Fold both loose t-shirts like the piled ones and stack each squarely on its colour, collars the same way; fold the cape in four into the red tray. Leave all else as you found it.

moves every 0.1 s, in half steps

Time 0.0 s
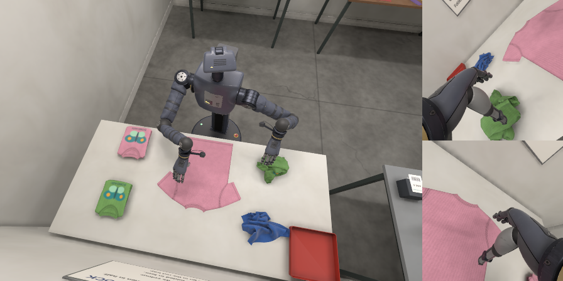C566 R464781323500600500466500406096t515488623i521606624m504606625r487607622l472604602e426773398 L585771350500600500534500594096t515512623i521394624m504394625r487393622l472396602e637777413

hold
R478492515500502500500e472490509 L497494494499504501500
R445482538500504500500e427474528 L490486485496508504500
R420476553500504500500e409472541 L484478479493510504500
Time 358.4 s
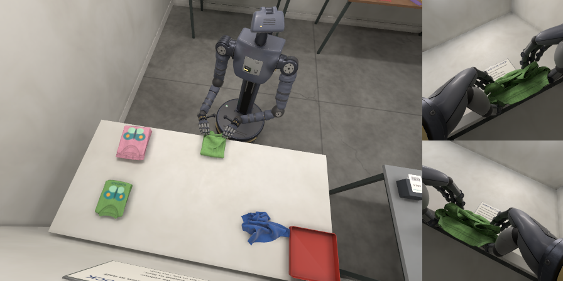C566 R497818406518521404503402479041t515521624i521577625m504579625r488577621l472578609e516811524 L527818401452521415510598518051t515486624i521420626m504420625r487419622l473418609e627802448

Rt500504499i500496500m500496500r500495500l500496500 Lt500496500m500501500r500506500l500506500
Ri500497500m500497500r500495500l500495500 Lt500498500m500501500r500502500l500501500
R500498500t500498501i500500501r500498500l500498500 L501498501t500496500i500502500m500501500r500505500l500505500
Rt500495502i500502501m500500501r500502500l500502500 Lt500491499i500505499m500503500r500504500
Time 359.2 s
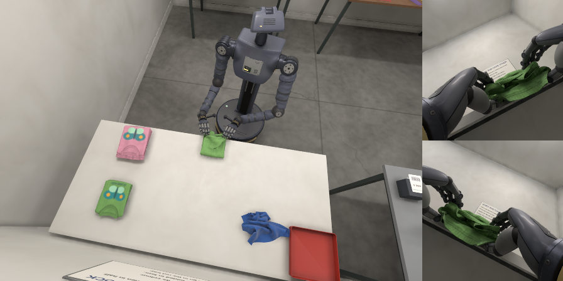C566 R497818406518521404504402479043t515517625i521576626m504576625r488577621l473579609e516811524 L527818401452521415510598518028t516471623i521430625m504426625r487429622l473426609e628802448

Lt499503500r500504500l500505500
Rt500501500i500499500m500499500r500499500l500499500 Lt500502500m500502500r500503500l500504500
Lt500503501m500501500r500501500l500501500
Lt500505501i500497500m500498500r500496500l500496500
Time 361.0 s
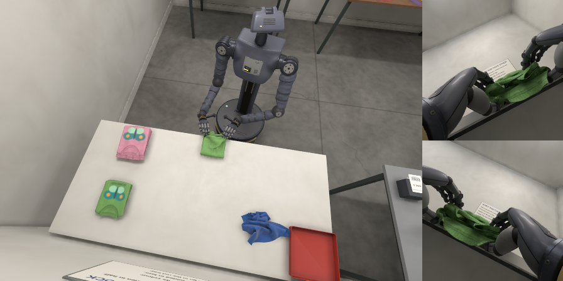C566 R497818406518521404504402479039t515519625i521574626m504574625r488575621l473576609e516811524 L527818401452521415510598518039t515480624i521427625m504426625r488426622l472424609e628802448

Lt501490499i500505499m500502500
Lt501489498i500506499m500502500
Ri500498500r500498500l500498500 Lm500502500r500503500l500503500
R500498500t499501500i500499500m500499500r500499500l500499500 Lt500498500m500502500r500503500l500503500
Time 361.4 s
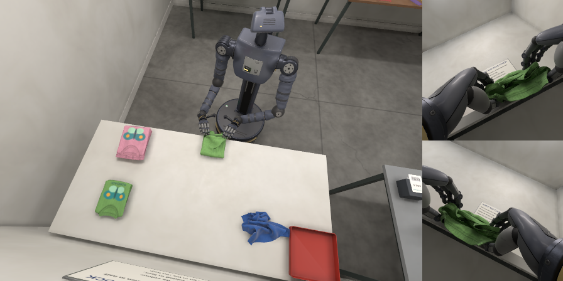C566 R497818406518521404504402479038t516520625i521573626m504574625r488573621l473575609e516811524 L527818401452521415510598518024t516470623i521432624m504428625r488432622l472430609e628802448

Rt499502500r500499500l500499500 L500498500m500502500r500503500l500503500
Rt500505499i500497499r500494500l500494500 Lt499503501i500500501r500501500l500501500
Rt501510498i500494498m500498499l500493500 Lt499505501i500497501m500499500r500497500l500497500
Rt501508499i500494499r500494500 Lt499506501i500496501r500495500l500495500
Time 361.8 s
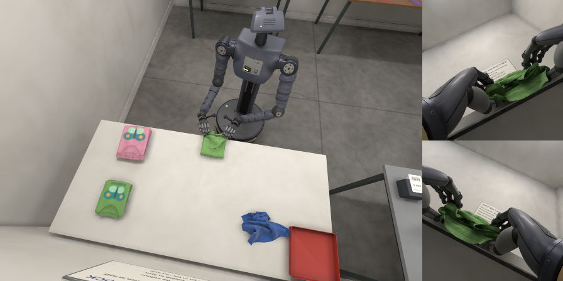C566 R497817406518521404504402479029t516526624i520568624m504572625r488568621l473569609e516811524 L527817401452521415510598518028t515473624i521431625m504429625r488432622l472430609e628802448

Ri500497500m500498500 Lt499506501r500495500l500495500
Rr500498500l500498500 Lt500503500i500499500m500501500r500498500l500498500
R500498500t499500500i500499500m500498500r500498500l500498500 Lt500501500m500501500
Rm500498500r500498500l500497500 L500498500t500499500i500501500
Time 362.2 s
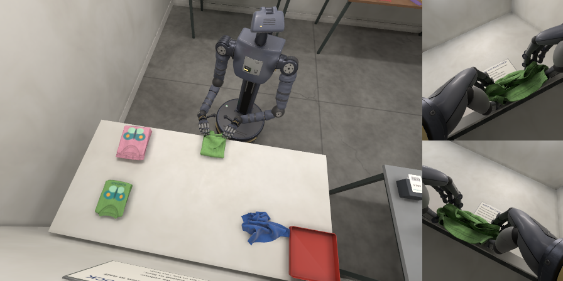C566 R497817406518521404504402479024t516529624i520566625m504570625r488565621l473567609e516811524 L527817401452521415510598518032t515477624i521429625m504429625r487429622l472427609e628802448

Rt499499500r500499500l500499500
Rt500497500i501502500r500503500l500503500 Lt500498500i500501500r500506500l500505500
Rt500495501i501504501m500501501r500506500l500506500 Lt501493499i500504499m500501500l500506500
Rt500496501i500503501 Lt501490498i500505499m500502500
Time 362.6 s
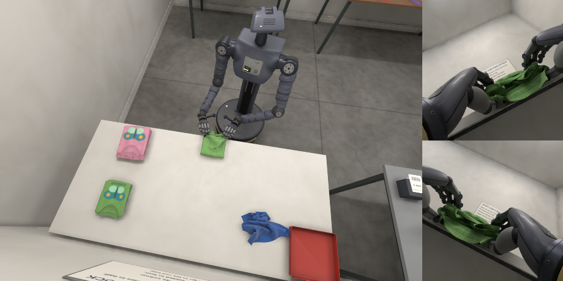C566 R497817406518521404504402479028t515525624i521569625m504570625r488568621l472570609e516811524 L527817401452521415510598518027t515473624i521432625m504430625r488434622l472432610e628802448

Lm500503500
Rt500500501m500499500r499500500 Lt500496499i500503500r500502500l500502500
R500498500t500501500r500499500 Lt499500500i500501500l500502500
Ri500499500m500498500l500499500 L499498499t499502501r500502500l500502500
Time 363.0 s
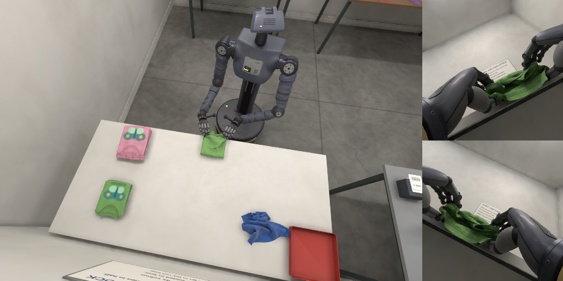C566 R496817406518521404504402479029t515524625i521569626m504569626r487569621l472572609e516811524 L527817401452521415510598518019t516468623i521435625m504432625r488436622l472434610e628802448

Li500499500r500500499l500501500
Lt500504501i500498500r500497500l500497500
L501500499t500505501i500497501m500499500r500495500l500495500
Rt500501500i500499500r500499500l500499500 Li500498501m500500501r500496500
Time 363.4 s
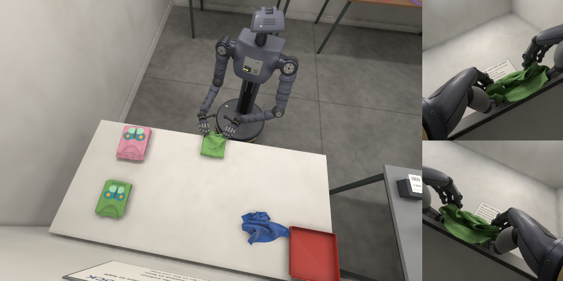C566 R496817406518521404504402479028t515525625i521568626m504568626r488569621l472571609e516811524 L527817401452521415510598518024t515472624i521433625m504432625r488433622l472431610e628802448

Lt500504501
Rt500502500i500499500m500499500r500499500l500499500 Lt500502500i500501500m500501500l501500500
R501498499r500499500 Lr500501500
Ri500499500m500498500r500499500l500499500 Lt499500500r500502500l500502500
L500498500t500495499i500503499m500502499r500507500l500506500
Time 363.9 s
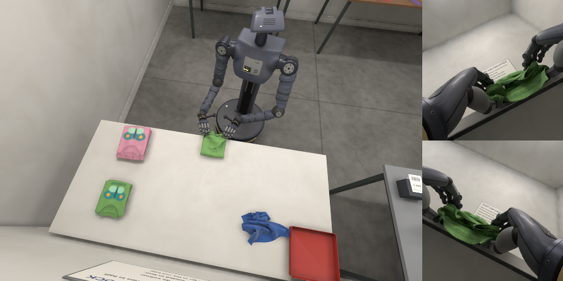C566 R497817406518521404504402479026t515526625i521567626m504567626r488568621l472570609e516811525 L527817401452521415510598518026t515474624i521433626m504433625r488433621l473431610e628802448

Rt500502500 Lt500490498i500505499m500503499r500506500
Lt501489498i500505499
Rt500503500i500499500r500499500l500499500 Lt500496499i500501499m500501500
Lr500501500l500502500
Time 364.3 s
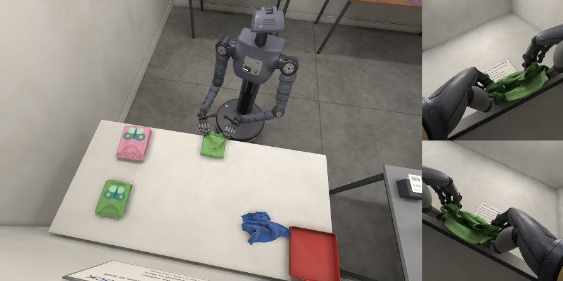C566 R497817406518521404503402479024t515527625i521566626m504566626r488567621l472569609e516811525 L527817401452521415510598518014t516466623i521437624m504435624r488439621l473436610e628802448

Rt500503499m500499499r500498500l500498500 Lt500502501i500500501r500501500
R499498499i500499500l500499500 Lt500500501m500501500
Rr500498500l500498500 Lt500499500i500502500
Rt500506499i500497499m500499500r500494500l500494500 L500500500m500502500r500501500l500501500
Rt500507499i500496499m500498500 Lr500502500l500502500
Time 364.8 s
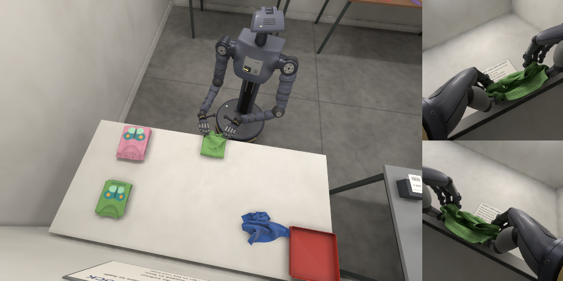C566 R497817406518521404503402479021t516528624i521565625m504565625r488564621l472566609e516811525 L527817401452521415510598518013t516466623i521438625m504436624r488440621l473438610e628802448

R501498499t500508499 L500498500t500501500r500501500l500501500
Rt500507498i500497499 Lt499502501i500499501m500500501r500498500l500498500
Rt500507498i500497499m500498499r500499500l500499500 Lt499504502i500498501r500495500l500495500
Rt499500500i501500500m500499500r500499500 Ll500495500
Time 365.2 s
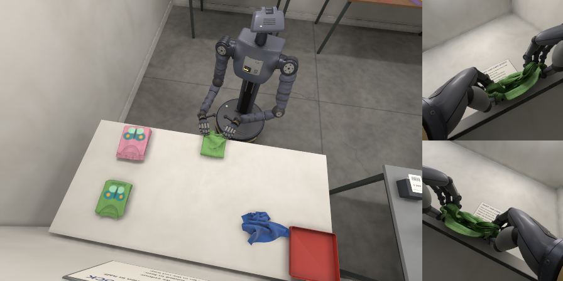C566 R497816406518521404504402479010t516536623i521561624m504563625r488560621l472562609e516811524 L527816401452521415510598518015t515467624i521437625m504437625r488439621l473437610e628802447

Ri500501501 Lt499504501
hold
Rr500499500l500499500 Lt499504501
Ri500499500 Li500501500
Rt500499500r500501500l500501500 Lt499505501
Rt500497501i500501500r500504500l500503500 Lr500501500l500501500
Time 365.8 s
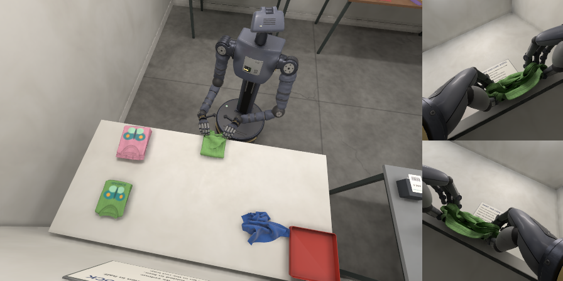C566 R497816406518521404504402479013t515534623i521561625m504563625r488559621l472561609e516811524 L527816401452521415510598518015t515467624i521437625m504437626r488436622l473434610e628802447

Rt500497501r500505500l501505500
Ri500501500r500503500l501503500 Lt499503501i500501500m500501500l500502500
L500500497l500501500
R499500499t500501500r500496500l500496500 Lt500501500r500504500l500504500
Rt500505499i500498500m500499500r500495500l500495500 Lt500495499i500503499m500502499r500506500l500506500
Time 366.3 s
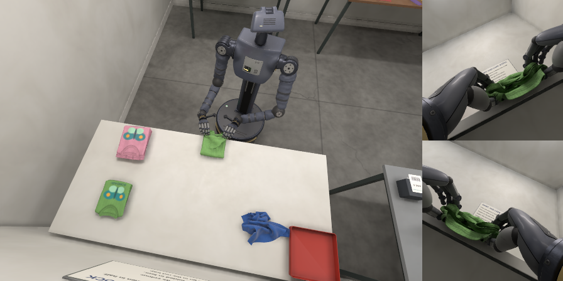C566 R497816406518521404504402479015t515532624i521563625m504563625r488562621l473564609e516811524 L527816401452521415510598518014t515467624i521438625m504437626r488437622l472436610e628802447

Rt500507498i500497499 Lt500491498i500505499m500503499r500506500
Ri500497499 Lt500493498i500504499
Rm500499500 Lt500498500i500501500
Rt500503500i500498500 Lr500501500l500501500
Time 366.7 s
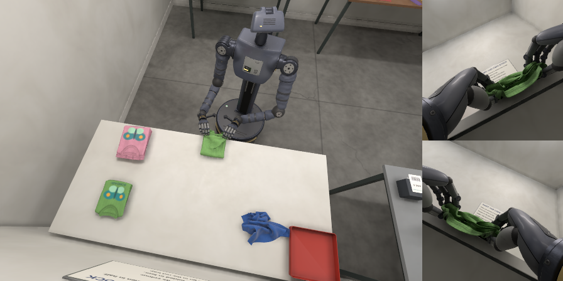C566 R496816406518521404504402479007t515538623i521560625m504561625r488558621l473560609e516811524 L527816400452521415510598518008t516463624i521440625m504440625r488444622l472442610e628802447

Rt501504499m500498499 Lr500501500
Rt501506498i500497499l500499500 L500500500t499500500
Rt501505498i500496499m500498499r500499500 Lt500501500r500498500l500498500
Rm500498500 Lt500503500r500496500l500496500
Rt500505499l500499500 Lm500501500
Rt501507498i500496499
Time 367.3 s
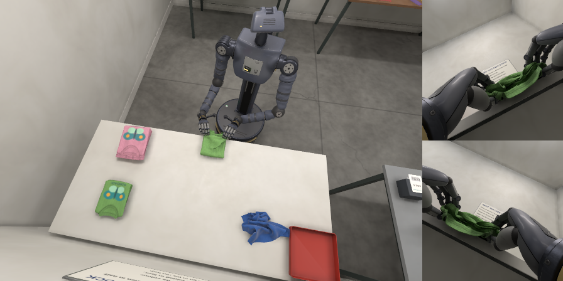C566 R496816406518521404504402479005t516539623i521559625m504560625r488557621l473558609e516811524 L527816400452521415510598518010t515466624i521440625m504440625r488440622l472439610e628802447

Rr500499500 Lt500499500i500499500m500499500r500503500l500503500
Rm500498499l500499500 Lt500493499i500502500m499500500
Rt500505498 Lt501488497i500505499m500502500
Rt500504499i500497499 Lt501487496i500506498m500503499
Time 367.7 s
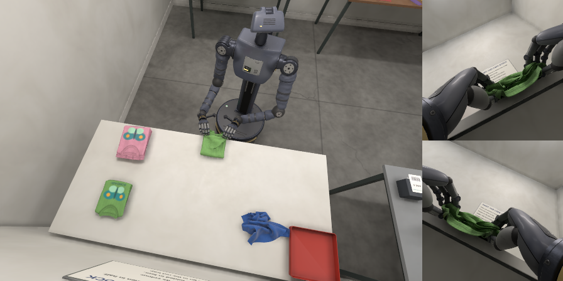C566 R496816406518521404504402479005t516539623i521559625m504560625r488556621l473557609e516811524 L527816400452521415510598518005t516461623i521441625m504441625r488444622l472442610e628802447

Lt501491497r500502500l500502500
Rt501508498i499495499 Lt500493498i500504499
Rt501509497m500498499 Lt500494498
Rt501510496i499494498m500497499r500499500 Lt500492497i500505498m500502499
R499500499l500499500 Li500506498m500503499
Ri500493498 Lt500491497
Rm500497499 L501498499t501490496i499507498
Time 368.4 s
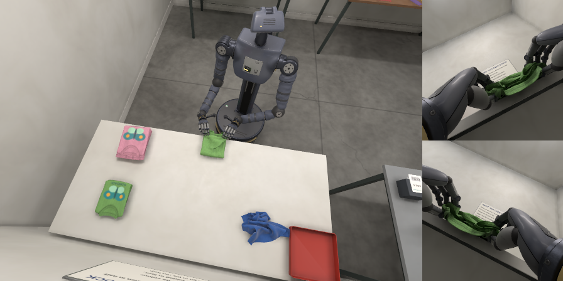C566 R496816405518521404503402479004t515540623i520559625m504559624r488555621l472557609e515811524 L527816400452521415510598518004t516461623i521441625m504441625r488445622l472444610e628802447

R500498500t501510497
hold
L500500500
Rm500497499r500499500
Rt501511496m500496499
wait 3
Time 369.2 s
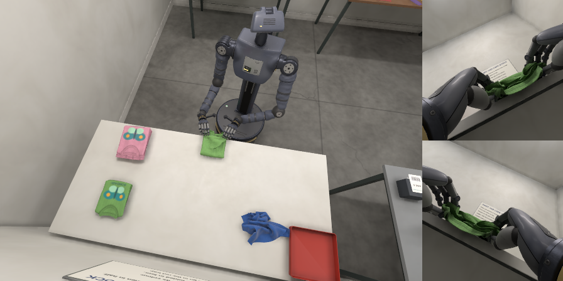C566 R496816405518521404504402479004t516539623i521559625m504559625r488554621l472556609e515811524 L527816400452521415510598518004t516461623i520441625m504441625r488445622l472444610e628802447

Ri500493498l500499500
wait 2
L499500499
hold
R499500499
hold
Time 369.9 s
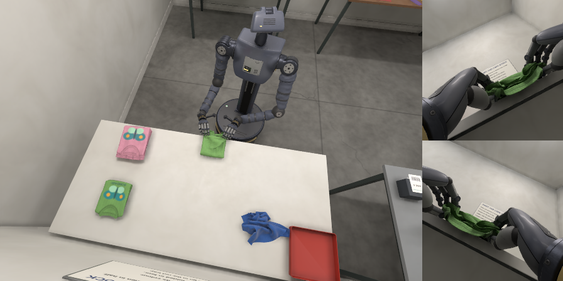C566 R496816405518521404503402479004t516539623i521559625m504559625r488554621l472555609e515811524 L527816400452521415510598518004t516461623i520441625m504441625r488445622l472444610e628802447

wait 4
L501500499
hold
hold
R500488497508500500500 L501488499507500498500
R500476497516500498500 L500476497514500497500
